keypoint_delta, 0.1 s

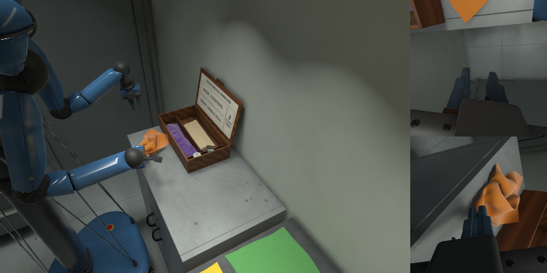R -288 830 835, -9 68 73, -8 -74 67, 2. L -361 758 1138, 14 99 7, -97 15 -18, 26. Base. Camera 880, 0 65 76, 100 0 0

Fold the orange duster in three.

R500500500500497502501503496 L500500500 B500485500
